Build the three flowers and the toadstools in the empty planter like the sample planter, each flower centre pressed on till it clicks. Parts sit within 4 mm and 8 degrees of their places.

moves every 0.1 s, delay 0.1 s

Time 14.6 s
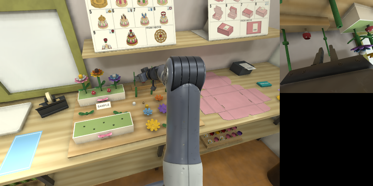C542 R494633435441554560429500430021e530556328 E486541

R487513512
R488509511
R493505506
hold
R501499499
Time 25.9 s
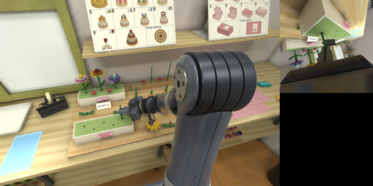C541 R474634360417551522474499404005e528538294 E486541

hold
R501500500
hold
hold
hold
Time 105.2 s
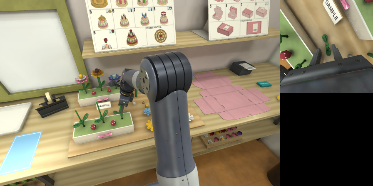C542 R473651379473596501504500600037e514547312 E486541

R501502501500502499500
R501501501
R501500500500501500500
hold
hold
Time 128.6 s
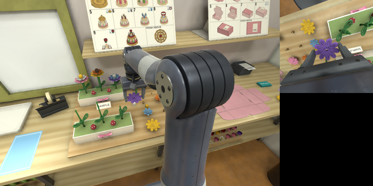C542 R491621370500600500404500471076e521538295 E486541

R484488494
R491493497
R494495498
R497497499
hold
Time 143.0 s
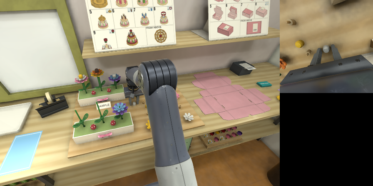C542 R490661399500600500403500474030e512559329 E486541

hold
hold
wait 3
R500489500
R501479498
R502471491
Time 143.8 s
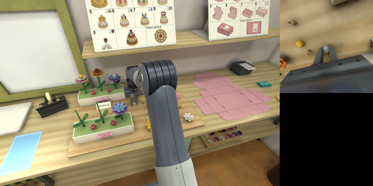C542 R490659399500600500403500474021e513559328 E486541

R502467482
R502460474
R502458470
R497457466500500500500
R491459464
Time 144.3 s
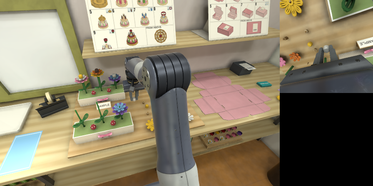C542 R491640390500600501403500474021e516548315 E486541

R484463464
R479467464
R478472467
R480477473
R485483480
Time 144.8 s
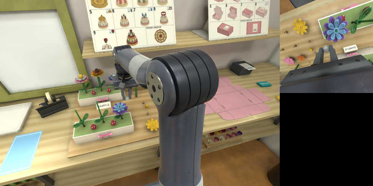C541 R482621371500600501403500474021e518539296 E486541

R491489487
R494493492
R496496495
R498497497
R500498498
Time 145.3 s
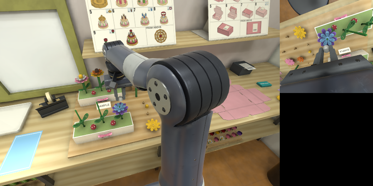C541 R477615364500600500403500474021e518538291 E486541

hold
hold
hold
R500501493501500501500
R499503486
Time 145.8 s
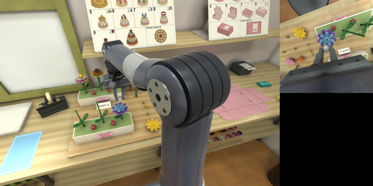C542 R476615363500600501403500474021e518538291 E486541

R499505486501500501500
R499508491
R500509496
R500508498
R501507499
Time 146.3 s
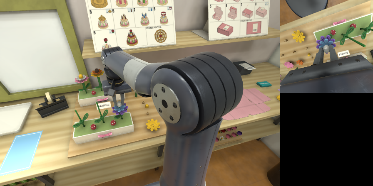C541 R476618358498600502403499474021e519536287 E486541

R501506500501500500500
R501504500
hold
hold
hold
R501504501
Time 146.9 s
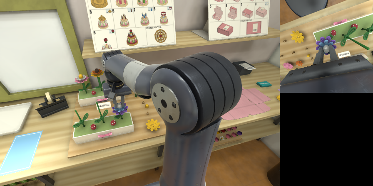C541 R476621358499600503403499474021e519537287 E486541

R501508501
R501510501
R502512500
R502507501
R502501501
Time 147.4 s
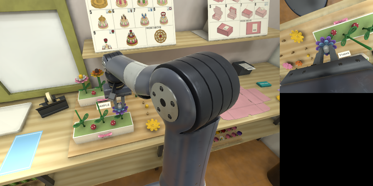C541 R476622359498600503403499474021e519537288 E486541

R501498501
R501496500
R501495500
R501496500
hold
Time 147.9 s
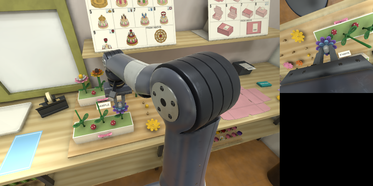C541 R476621359499600502403499474021e519537288 E486541

hold
hold
R501500500499497501500
R501500501498495501500
R501501501497494501500
R501501501498495501500
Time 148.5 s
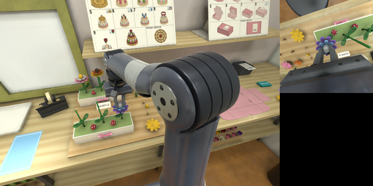C541 R476621359498600501404498471021e519537289 E486541

R501501500
R501500500499500501513
hold
R501500500500500500500
hold
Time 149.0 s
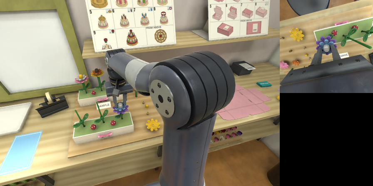C541 R477621360497600498406496467034e519537290 E486541

hold
hold
hold
R501491499
R501481499
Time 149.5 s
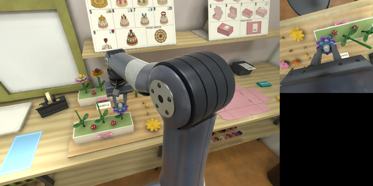C542 R477621360497600498406497467034e519537290 E486541

R502474500
R504474503
R510483508501501500500
R516497515503502501496
R525508523504504501500
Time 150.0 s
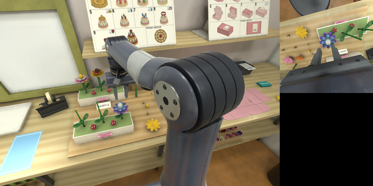C541 R479610362497600500405497468034e520537288 E486541

R532515530505505501500
R537519535506505501500
R538519536507505501500
R538519536507505501500
R538518535507506501500
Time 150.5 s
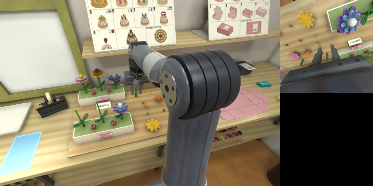C542 R497619380494599510403497476030e523538294 E486541

R538519536507506500500
R538518536506505500500
R538518536506505500500
R538518536507506500500
R538518536507506500500
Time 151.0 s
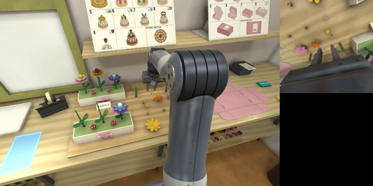C542 R517630399495597522401498486030e527542306 E486541

R538518536507505500500
R538518536507505499500
R537518534507506499500
R533516530506505500500
R528513526505504500500
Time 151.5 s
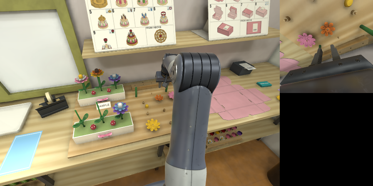C542 R537640419498594533400499496030e533550320 E486541

R520509519504503500500
R513505512503502500500
R508502507
R506502504501501500500
R503501502
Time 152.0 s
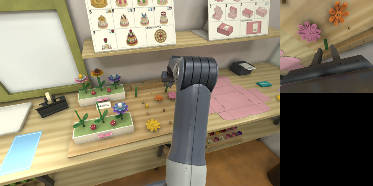C542 R545644427499593538400499500030e537556327 E486541

R501500501
hold
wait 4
R500499498
hold
hold
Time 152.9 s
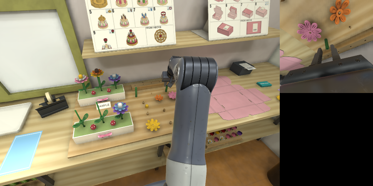C542 R546644427499592538400499500030e538556327 E486541

hold
R500506503501500499497
R499514506
R499521509
R500523510
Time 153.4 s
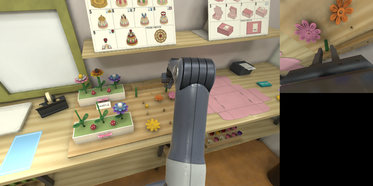C542 R546647429500592539400500500027e538557329 E486541

R500521509
R500515506
R501508503
hold
hold
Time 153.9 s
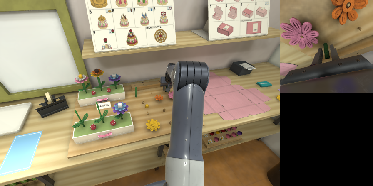C542 R546657433500592539400500500027e538563335 E486541

R500498499500500500473
hold
hold
hold
hold
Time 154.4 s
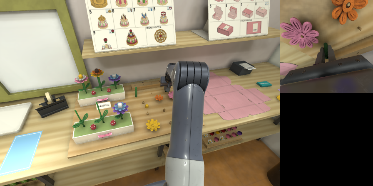C542 R546657433500592539400500500013e538564335 E486541

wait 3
R500490499
R499480499
R497475497
R492478493500499500500
R481481485501497500500
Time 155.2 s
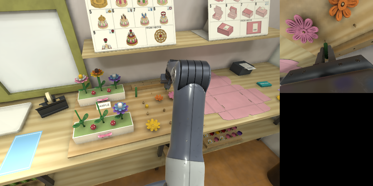C542 R545651433500592539400500500013e538561333 E486541

R469484476500496500500
R461484470500495500500
R458483468500494500500
R457483467500494500500
R457483468499494500500
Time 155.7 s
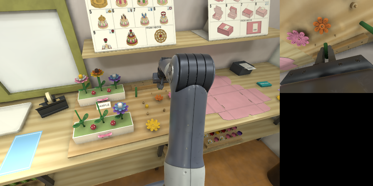C542 R529641420497592540400500492013e531550320 E486541

R457483468499494500500
R456482467500495501500
R457482467500495501500
R457482467499494500500
R457483468499494500500
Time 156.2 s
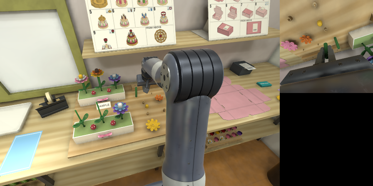C542 R508633404494592539401500483013e524541304 E486541

R457483468500494500500
R456483467500494501500
R457483468500494501500
R457482468500494500500
R457482467499494500500
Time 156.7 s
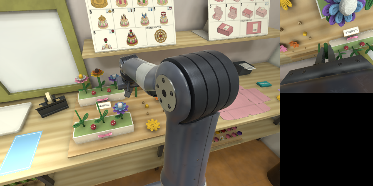C541 R484624387490592538404500473013e521537291 E486541

R457482467499494501500
R458483469500494501500
R458483469500494500500
R457483467499494500500
R457482468500494501500
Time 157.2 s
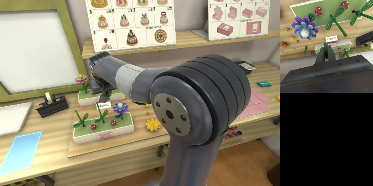C541 R458613367485592537408501461013e519536283 E486541

R458483468500495501500
R462484471500495500500
R468487476499495500500
R476490482499497501500
R485494488500498501500
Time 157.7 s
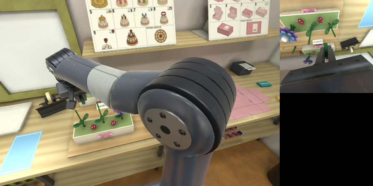C541 R437605351482592535412501452013e515536280 E486541

R491496493
R495497496500499500500
R497498498
R499499499
R501499499
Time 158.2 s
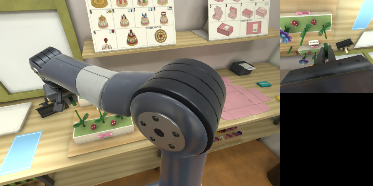C541 R431603347481592534413500450013e513536280 E486541

hold
hold
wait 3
R502500501
hold
R502499501
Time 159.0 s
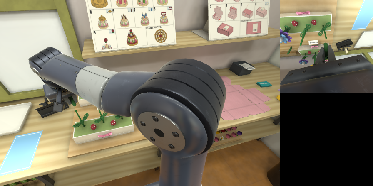C541 R431603347481592534413500450013e513536280 E486541

hold
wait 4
R498504498
R496509497500500501500
R497512497
R499511499
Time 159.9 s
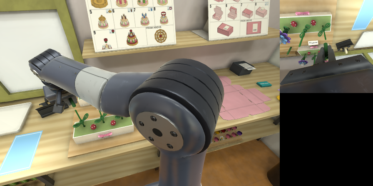C541 R430605346481592534413500450013e512537281 E486541

R501510500
R501509500
R501508500
R501509500
R501512500
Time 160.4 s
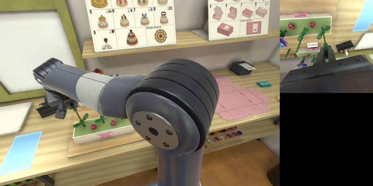C541 R430610346480592534413500450013e511537281 E486541

R501515501
R501521501
R501526501
R501528501
R501526500
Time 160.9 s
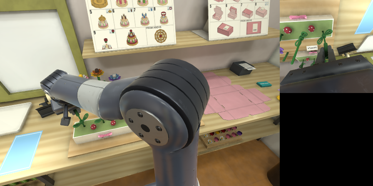C541 R430621347480592535413500451013e509538283 E486541

R501521500
R501514500
R501507500
hold
hold
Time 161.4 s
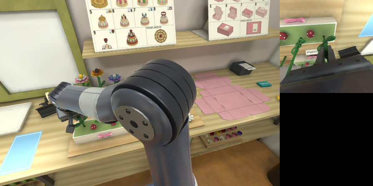C541 R430630347480592535413500450013e506539285 E486541

hold
R501500499499499501510
hold
hold
hold
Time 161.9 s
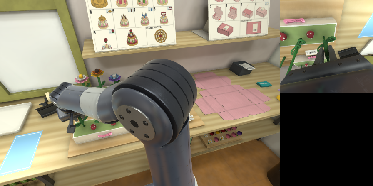C541 R430630347479592534414499450018e506539285 E486541

hold
hold
R505494494
R509487486
R516479478
R523475475500501500500
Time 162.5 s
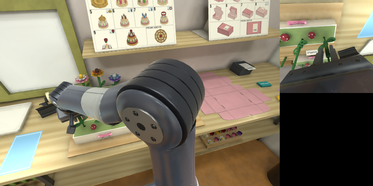C541 R432628344479592534414499450023e509538282 E486541

R533475482499504499500
R541478495499507499540
R547480506498509499540
R550482513498510499540
R550485517498510499540
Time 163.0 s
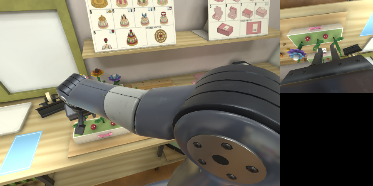C541 R447616338482592535410499456028e526534272 E486541

R550488518498509499540
R550493521498508499540
R549498524498508499534
R547505527498511499500
R545510530498513499500
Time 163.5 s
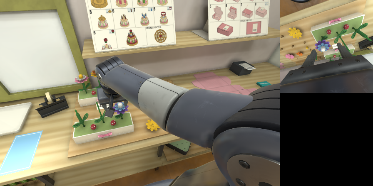C541 R477610349489594533404498473077e533534265 E486541

R542514532498512499500
R541518533498511500500
R540519533498510500500
R540520534498510500500
R539519533498510499500
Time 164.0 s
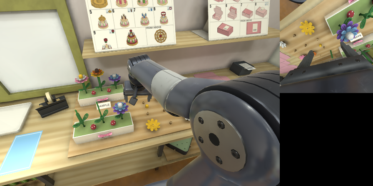C541 R499618366496595530400498494093e529534273 E486541

R539520533498510499500
R538520533498510500500
R539520533499510500500
R539519533499510500500
R539519533498510500500
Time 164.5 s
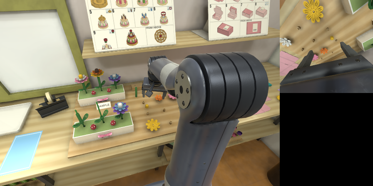C542 R520629383501597526401498513093e528537291 E486541

R539519532498509500500
R539519532498510499500
R538519532499510499500
R537518531499509500500
R534516527499508500500
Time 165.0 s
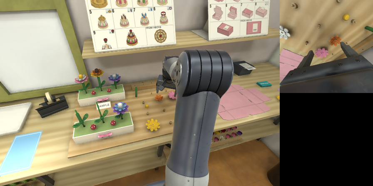C542 R539638400505598521404499529093e533545312 E486541

R528513522499507500500
R519509515499505500500
R513506510499504500500
R508503507
R505502504
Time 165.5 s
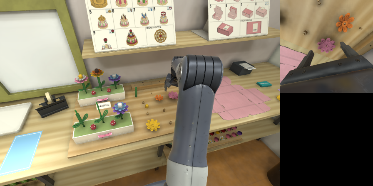C542 R554646412507598518409499542093e539554325 E486541

R503501502
hold
R501499499500501500500
R500499499
hold
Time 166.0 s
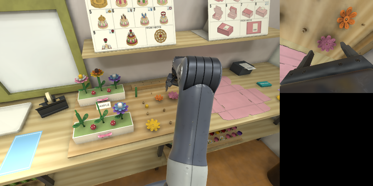C542 R555647414508598518410499543093e540555326 E486541

hold
hold
hold
R499499498
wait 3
R500506501501500500497
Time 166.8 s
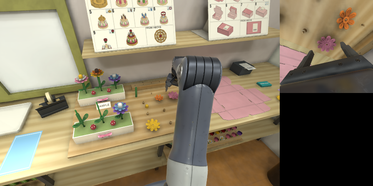C542 R555647414508598518410499543093e539555326 E486541

R501513502501500499500
R502518503
R502519504
R502518503
R501514502
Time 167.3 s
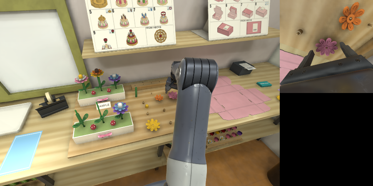C542 R556654415509598518410500543090e540558329 E486541

R501508501
hold
hold
R500499499500500500482
hold
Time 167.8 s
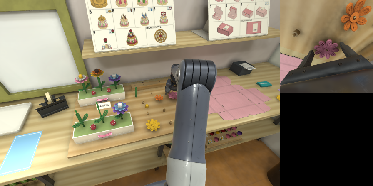C542 R556658416509598518410500543090e540560331 E486541

R500499499
hold
hold
hold
R500499499500500500496
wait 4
R500490499
R499481499
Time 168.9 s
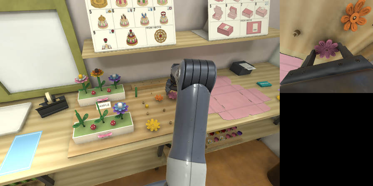C542 R556658416509598518410500543076e540560331 E486541

R496478497500499500500
R491481494500498500500
R481481489500496500500
R471480484500495500500
R462478481500493500500
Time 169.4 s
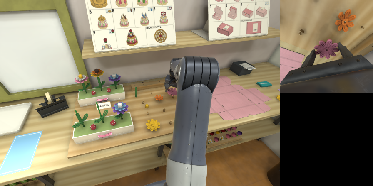C542 R552649413508598518409500540076e538555326 E486541

R458476479500492500500
R457475478500492500500
R457475477500492501500
R457476477500492501500
R457475477500492500500
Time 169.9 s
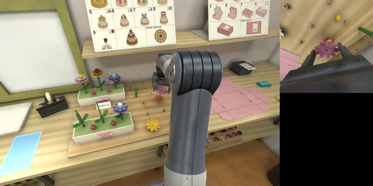C542 R530636402506598520404500527076e529545312 E486541

R457475478499492500500
R457475478499492501500
R457475478500492501500
R457475477500492500500
R457475477500492500500
